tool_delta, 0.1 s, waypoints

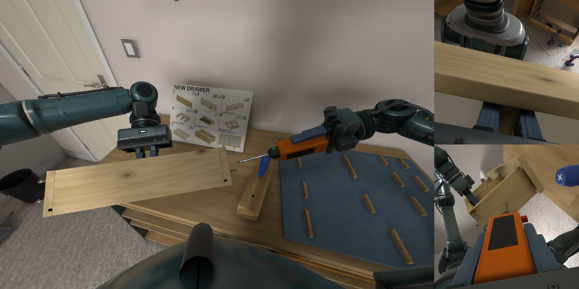R 202 255 280, -93 36 -7, 34 92 19, 42. L -154 284 196, 16 56 -81, -98 2 -18, 14. Base. Head -5 42. Camera 549, 0 67 74, 100 0 0

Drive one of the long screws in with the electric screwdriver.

R499494478530495483490 L502500498500499500486 B500500500 E499500
